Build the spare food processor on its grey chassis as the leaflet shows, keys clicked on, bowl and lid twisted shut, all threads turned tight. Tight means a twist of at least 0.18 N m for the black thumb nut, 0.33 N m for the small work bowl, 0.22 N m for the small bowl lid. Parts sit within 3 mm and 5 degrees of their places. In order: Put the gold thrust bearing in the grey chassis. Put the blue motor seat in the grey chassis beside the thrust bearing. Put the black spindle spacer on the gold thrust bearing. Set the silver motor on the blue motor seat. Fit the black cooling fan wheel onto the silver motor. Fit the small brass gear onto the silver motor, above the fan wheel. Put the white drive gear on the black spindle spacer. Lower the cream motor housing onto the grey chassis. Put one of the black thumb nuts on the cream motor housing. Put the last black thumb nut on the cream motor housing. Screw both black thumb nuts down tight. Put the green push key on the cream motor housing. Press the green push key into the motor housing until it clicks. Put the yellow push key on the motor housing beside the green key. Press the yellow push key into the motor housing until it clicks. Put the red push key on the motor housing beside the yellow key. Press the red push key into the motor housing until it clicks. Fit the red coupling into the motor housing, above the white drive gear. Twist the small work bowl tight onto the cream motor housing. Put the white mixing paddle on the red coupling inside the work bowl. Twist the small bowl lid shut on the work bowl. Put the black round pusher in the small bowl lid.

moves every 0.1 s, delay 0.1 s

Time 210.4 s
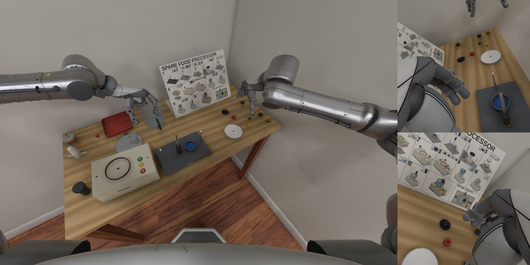C552 R552610373500600500481500598104t509490633i525612635m506613635r489613631e630571296 L446606349516597481427499431062t512488635i526410636m507410636r489457571e357537280 E500552

L450513504502496503500
L450513505503496503500
L450513505502496503500
L450513504502496503500
L450513504502496503500
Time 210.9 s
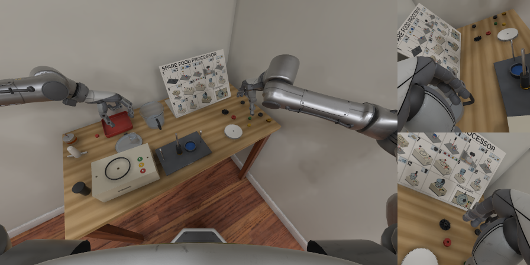C552 R552610373500600500481500598104t509490633i525612635m506613635r489613631e630571296 L418614353514598486433499426062t512488635i526410636m507410636r489457571e352535268 E500552

L450513504502496503500
L450512504502496503500
L451512505502496503500e499501497
L450513504502496503500
L450512505503496503500
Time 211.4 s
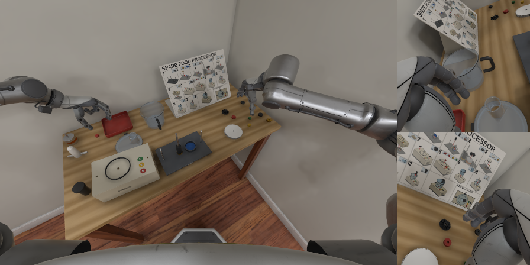C552 R552610373500600500481500598104t509490633i525612635m506613635r489613631e630571296 L391621356511599491439499421062t512488635i526410636m507410636r489457571e351536264 E500552

L450513504502496503500
L451512504502496504500
L451512504502496504500
L450513504502496503500
L451513505503496503500e502515510
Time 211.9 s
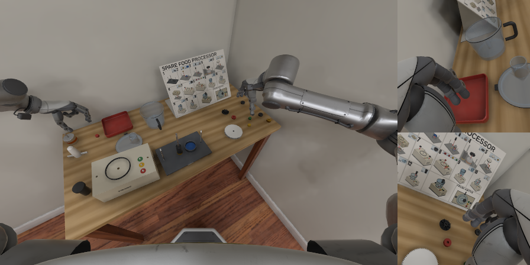C552 R552610373500600500481500598104t509490633i525612635m506613635r489613631e630571296 L363629360506600495445499417062t512488635i526410636m507410636r489457571e350542264 E500552

L451513505503496503500e503517512
L451512505502496503500e504520515
L451513504502496503500e506523517
L454513504502496503500
L463513503502496503500
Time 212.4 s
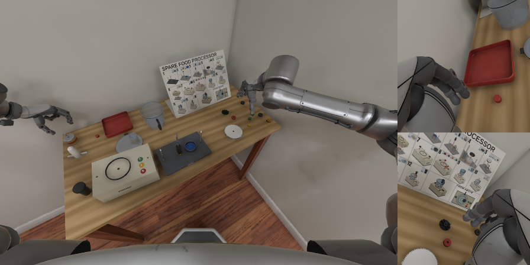C552 R553610373500600500481500598104t509490633i525612635m506613635r489613631e630571296 L336637363503600500451501413062t512488635i526410636m507410636r489457571e353553271 E500552

L474511502
L487507500501499502500
hold
hold
hold
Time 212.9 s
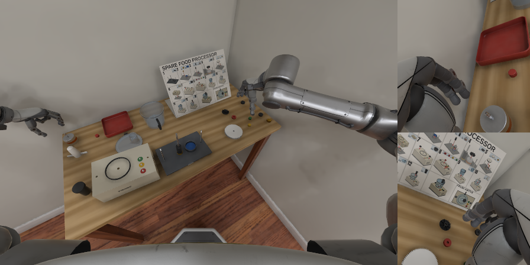C552 R553610372500600500481500598104t509490633i525612635m506613635r489613631e631571296 L326641364501600502453502412062t512488635i526410636m507410636r489457571e355558275 E500552

hold
hold
L502498500
hold
L503498499
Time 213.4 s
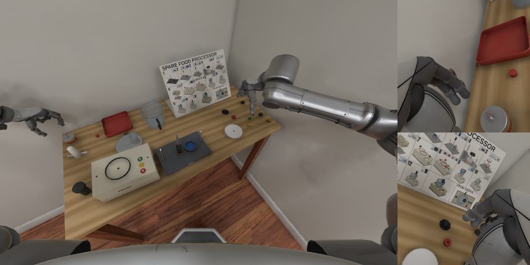C552 R553610373500600500481500598104t509490633i525612635m506613635r489613631e630571296 L326641364500600502453502412062t512488635i526410636m507410636r489457571e355558275 E500552

hold
hold
hold
L509508500
L516518502
L515521502
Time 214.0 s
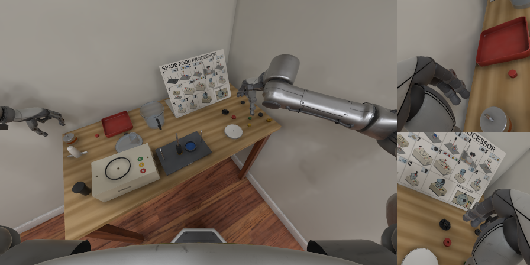C552 R553610373500600500481500598104t509490633i525612635m506613635r489613631e630571296 L328644365500600501453502412062t512488635i526410636m507410636r489457571e355559275 E500552

L510519501
L506517499
L503515499
L502515499
L500515498e509512512
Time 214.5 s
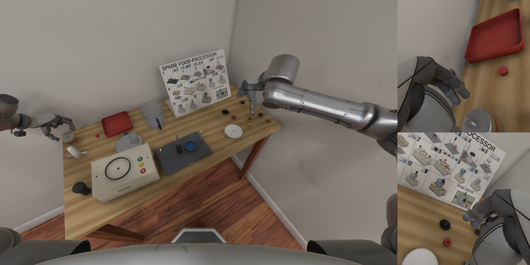C552 R553610373500600500481500598104t509490633i525612635m506613635r489613631e630571296 L332654366501600502453502412062t512488635i526410636m507410636r489457571e357566277 E500552

L501515498
L501512499
L502508499
hold
hold
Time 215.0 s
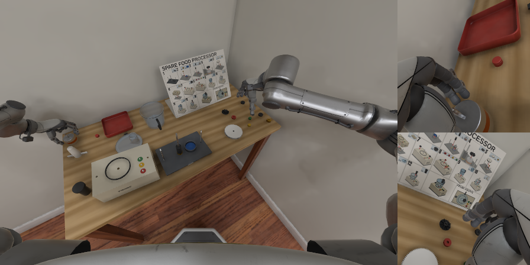C552 R553610372500600500481500598104t509490633i525612635m506613635r489613631e630571296 L332661366501600502453502412062t512488635i526410636m507410636r489457571e360571280 E500552

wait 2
Lt500498500i500502500m500502500
Lt501495500i500505500m500505500
Lm500505500
Li500505500m500506500
Lt501496500i500505500m500506500
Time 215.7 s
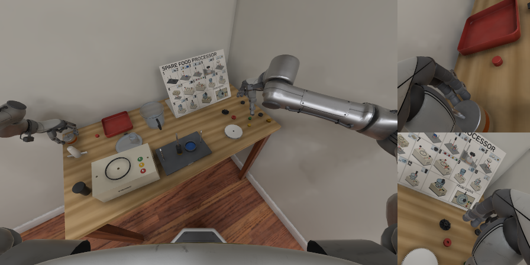C552 R553610373500600500481500598104t509490633i525612635m506613635r489613631e630571296 L332661366500600502453502412052t513484635i526415636m507416636r489457571e360570280 E500552

Lt501496500i500506500m500506500
Lt500500499i500506500m500506500
Li500506499m500501499
Lt501490499i499504499m500505498r500500499
Lt502479497i499506498m500508497r500500497
Lt503471495i498510498m500512497
Lt502474495r500500497
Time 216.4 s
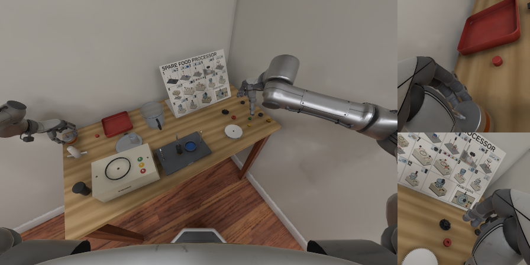C552 R553610372500600500481500598104t509490633i525612635m506613635r489613631e630571296 L332661366500600502453502412045t513482634i526421635m507420635r489457569e360570280 E500552

Lt502474494i498512498m500513496r500500497
Lt502475494r500500497
Lt502474494r500499497
L502496499t502475494r500499497
L505484499t502474494r500499497
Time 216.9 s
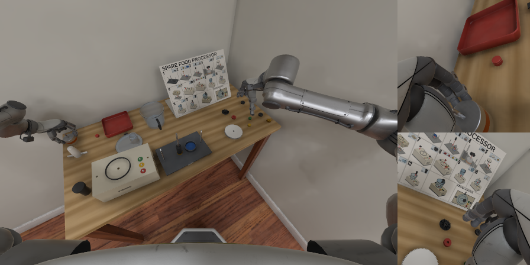C552 R553610373500600500481500598104t509490633i525612635m506613635r489613631e630571296 L332661366500600502453502412044t513481634i526421635m507420635r489456564e360570280 E500552

L510470498500499500500t502475494r500499497
L523461497500498500500t502475494i499513497
L537460495500497500500t502475494r500499498
L546464495500497500500t502475494r500498499e490456484
L550470495500497500500t502475494m499513496e496460489
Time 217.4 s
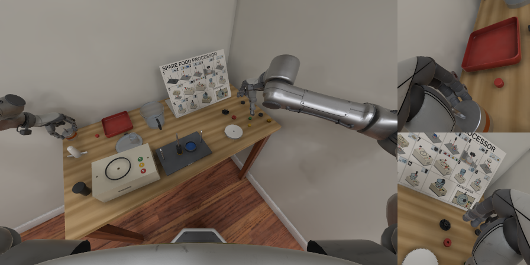C552 R553610372500600500481500598104t509490633i525612635m506613635r489613631e631571296 L343646365500600501457501410044t513481634i526421635m507420635r489454561e352550269 E500552

L551475496500497500500t502474494e498469494
L551477496500496499500t502475494e500474496
L551478495500496499500t502475494e501478496
L552477494500496499500t502475494e500487495
L553477495501496499500t502475494e499495495
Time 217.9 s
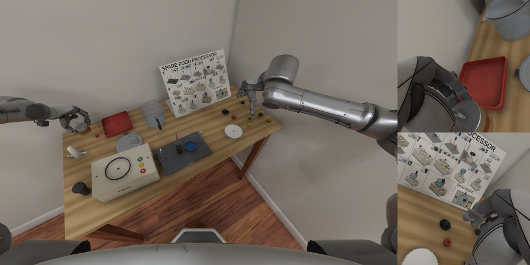C552 R553610372500600500481500598104t509490633i525612635m506613635r489613631e630571296 L369634362499600501463500407044t513481634i526421635m506420635r489453560e351535264 E500552

L553477495501496499500t502475494
L552478496501496499500t502475494
L552478496500497499500t502475494
L552478496500497499500t502475494
L551477496500496500500t501475494
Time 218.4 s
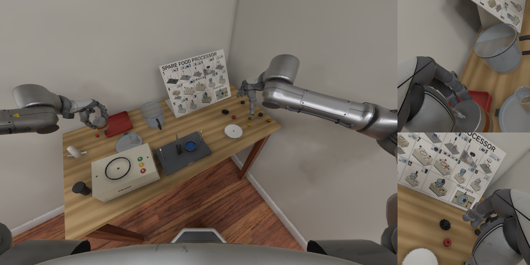C552 R553610373500600500481500598104t509490633i525612635m506613635r489613631e630571296 L397623360500600501469501405044t513481634i526421635m506420635r489453560e351537264 E500552

L551478495500496500500t501475494
L552478495500497499500t501475494
L551478495500497499500t501475494e510504526
L551478496500497500500t501475494e513503531
L552477496500496500500t501475494e515505534
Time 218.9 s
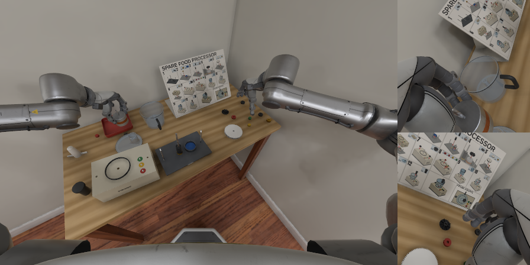C552 R552610373500600500481500598104t509490633i525612635m506613635r489613631e630571296 L424612358500600501476501403044t513481634i526421635m506420635r489453560e355539275 E500552

L551478495500496500500t501475494e518506536
L551478495500497500500t501475494e521504538
L551477495500497500500t501475494e526502541
L551478495500497500500t501475494e530500542
L551478495500497500500t501475494e534498542
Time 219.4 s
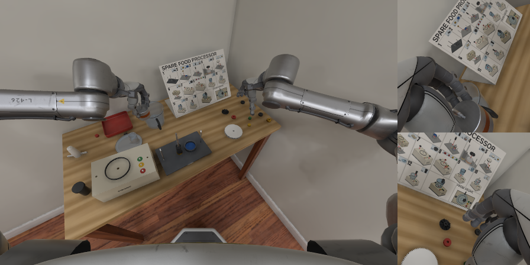C552 R552610372500600500481500598104t509490633i525612635m506613635r489613631e630571296 L451601356500600501483501401044t513481634i526421635m506420635r489453560e367541295 E500552

L551480495500496500500t501475494e538498542
L551484496500496500500t501475494e541500541
L549500495500497500500t501475494e544508538
L545517495500497500500t501475494e542519534
L535533496500497500500t501475494e536528525
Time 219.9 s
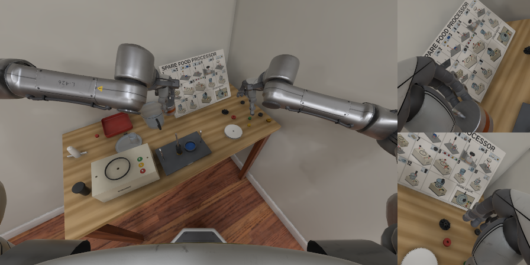C552 R552610372500600500481500598104t509490633i525612635m506613635r489613631e630571295 L478597354500600501490501400044t513481634i526421635m506420635r489453560e389544316 E500552

L525544497t501475494e527534516
L516550497501499500500t501475494e520538509
L511550497t501475494e516538504
L507552497t501475494e512538500
L504553498t501475494e507538496
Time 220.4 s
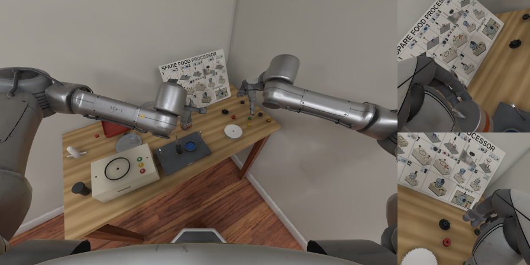C552 R552610372500600500481500598104t509490633i525612635m506613635r489613631e630571295 L490622353499600501493501400044t513481634i526421635m506420635r489453560e400563321 E500552

L502552498t501475494e506536494
L500551498t501475494e506534493
L499543499t501475494e504528493
L498533499t501475494e504521494
L498518498t501475494
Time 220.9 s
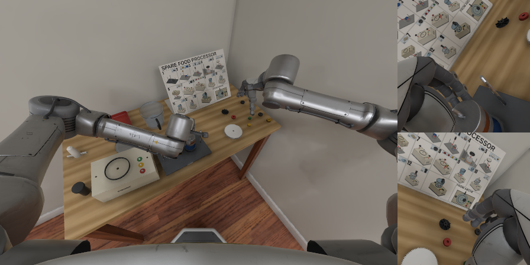C552 R552610372500600500481500598104t509490633i525612635m506613635r489613631e630571295 L491648353499600501493501400044t513481634i526421635m506420635r489453560e403579318 E500552

L498505498500499500500t501475494
L498499499t501475494m500513496
Lt501475494
Lt501475494
Lt501475494
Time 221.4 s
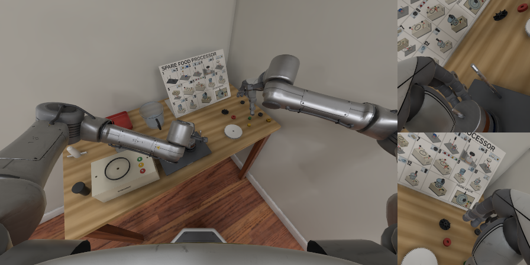C552 R552610372500600500481500598104t509490633i525612635m506613635r489613631e630571295 L491652353499600501494501400044t513481634i526421635m507420635r489453560e403580317 E500552

Lt501475494
Lt500475494
Lt500475494
Lt500475494
L499498499t500475494
L498498499t500475494
Lt500475494
L499498498t500475494
Lt500475494
Lt500475494
L500499499t500475494
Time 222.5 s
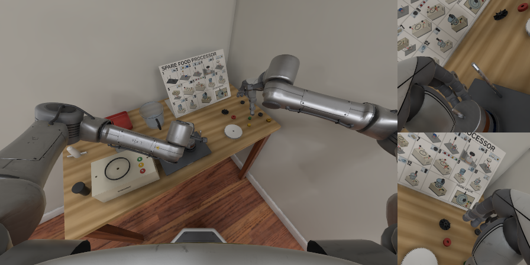C552 R552610372500600500481500598104t509490633i525612635m506613635r489613631e630571295 L491652353499600501494501400044t513481634i526421635m507420635r489453560e403581317 E500552

L500501499t500475494
L500503499t500475494
L500504498t500475494
L500504498t500475494
L499504499t500475494i498513497
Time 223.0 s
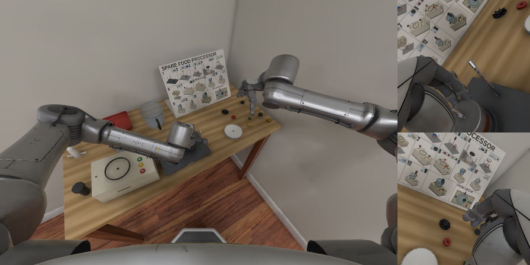C552 R552610372500600500481500598104t509490633i525612635m506613635r489613631e630571295 L491654353499600501494501400044t513481634i526421635m507420635r489453560e403582316 E500552

L499502499t500475494
Lt500475494
Lt500475494
Lt500475494
Lt500475494
L499499499t500487498i499506499m500507498
Lt500499500i500501500m500501500
Lt500501500i500499500m500499500
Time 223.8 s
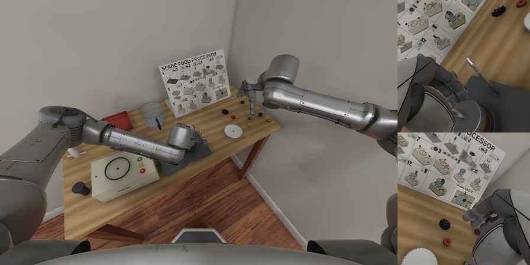C552 R552610372500600500481500598104t509490633i525612635m506613635r489613631e630571295 L491655353499600501494501400045t513482634i526421635m507420635r489453560e403583316 E500552

Li500499500
Li500499500m500499500
Lt500501500i500499500m500499500
Lt499504500i500495500m500495500
Lt499506500i499493500m500494500r500502505
Lt500503500
Lt500499500r500501506
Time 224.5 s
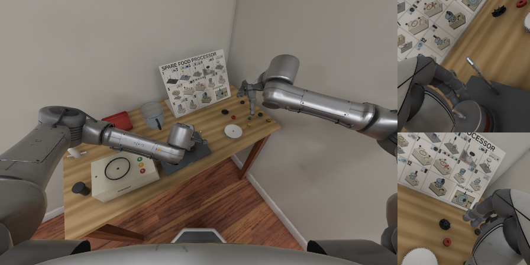C552 R552610372500600500481500598104t509490633i525612635m506613635r489613631e630571296 L491655353499600501494501400059t512488634i526413636m507413636r489455564e403583316 E500552

L500495499t500498500r500501506
L500485499
L499476499r500501504e497484505
L499469498r500501502e496480506
L500468499e497480506
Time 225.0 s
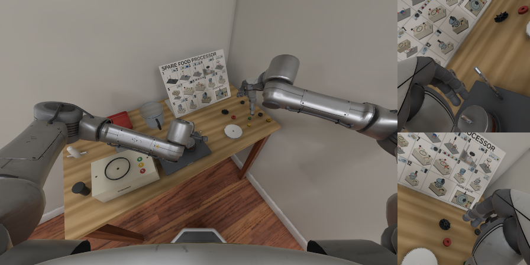C552 R552610372500600500481500598104t509490633i525612635m506613635r489613631e630571296 L491646353500600502494502400057t513486634i526412636m507412636r489456571e402577318 E500552

L500474499e498483505
L500483499
L499492499
hold
hold
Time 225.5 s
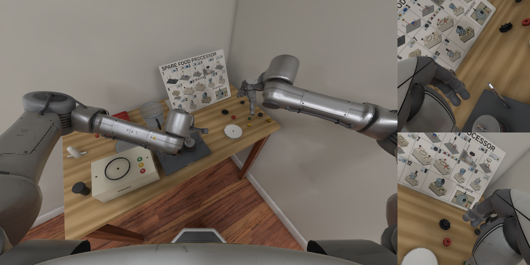C552 R552610372500600500481500598104t509490633i525612635m506613635r489613631e630571296 L491639353499600501494501400057t513486634i526412636m507412636r489457571e402573319 E500552

hold
Rm500499500
Ri497500500m499484499r500491501 L500499499
Ri494500500m498457486r499460495
Ri493500500m500442462r500434467
Ri495500500m501455450r500445446
Ri497500500m502479462r502474452
